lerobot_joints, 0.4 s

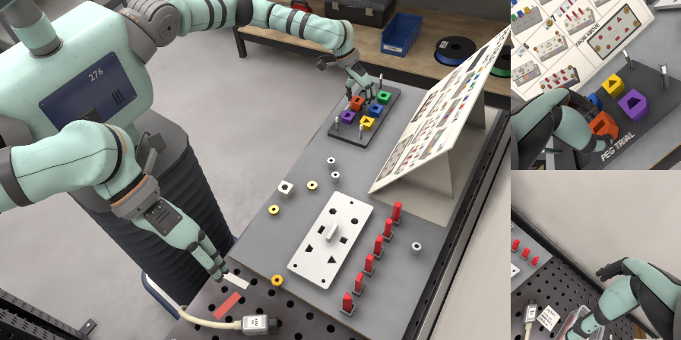R joints 114 57 -93 102 -122 80 -130, 525 -110 367, 0 0 -100, 100 0 0, 81, tips 13 -10 103, 18 89 104, 3 89 105. L joints -6 66 4 83 92 -59 10, 381 570 52, -7 -12 -99, -99 -10 9, 29, tips 13 -19 104, 17 -60 105, 3 -61 105. Torso joints 339. Base. Camera 823 -190 866, -51 38 -78, 75 64 -18
{"right_j1.pos": 114.1, "right_j2.pos": 57.4, "right_j3.pos": -93.1, "right_j4.pos": 102.3, "right_j5.pos": -122.1, "right_j6.pos": 80.0, "right_j7.pos": -129.6, "right_grip.pos": 100, "right_thumb_x.pos": 12.6, "right_thumb_y.pos": -10.3, "right_thumb_z.pos": 103.3, "right_index_x.pos": 17.8, "right_index_y.pos": 89.0, "right_index_z.pos": 104.3, "right_middle_x.pos": 3.4, "right_middle_y.pos": 89.5, "right_middle_z.pos": 105.3, "left_j1.pos": -6.2, "left_j2.pos": 65.6, "left_j3.pos": 3.9, "left_j4.pos": 82.9, "left_j5.pos": 91.8, "left_j6.pos": -59.5, "left_j7.pos": 10.4, "left_grip.pos": 36, "left_thumb_x.pos": 12.6, "left_thumb_y.pos": -18.7, "left_thumb_z.pos": 104.4, "left_index_x.pos": 17.4, "left_index_y.pos": -59.9, "left_index_z.pos": 105.5, "left_middle_x.pos": 3.1, "left_middle_y.pos": -60.8, "left_middle_z.pos": 105.0, "t1.pos": 339.3, "forward.pos": 0.0, "left.pos": 0.0, "turn_left.pos": 0.0}

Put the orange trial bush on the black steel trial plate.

{"right_j1.pos": 114.1, "right_j2.pos": 57.4, "right_j3.pos": -93.1, "right_j4.pos": 102.3, "right_j5.pos": -122.1, "right_j6.pos": 80.0, "right_j7.pos": -129.6, "right_grip.pos": 100, "right_thumb_x.pos": 12.6, "right_thumb_y.pos": -10.2, "right_thumb_z.pos": 103.3, "right_index_x.pos": 17.8, "right_index_y.pos": 89.0, "right_index_z.pos": 104.3, "right_middle_x.pos": 3.4, "right_middle_y.pos": 89.4, "right_middle_z.pos": 105.3, "left_j1.pos": -6.2, "left_j2.pos": 65.2, "left_j3.pos": 3.8, "left_j4.pos": 82.7, "left_j5.pos": 90.4, "left_j6.pos": -58.5, "left_j7.pos": 10.0, "left_grip.pos": 18, "left_thumb_x.pos": 14.0, "left_thumb_y.pos": -34.8, "left_thumb_z.pos": 100.6, "left_index_x.pos": 17.1, "left_index_y.pos": -48.2, "left_index_z.pos": 102.6, "left_middle_x.pos": 3.3, "left_middle_y.pos": -56.5, "left_middle_z.pos": 103.9, "t1.pos": 339.3, "forward.pos": 0.1, "left.pos": 0.0, "turn_left.pos": 0.0}
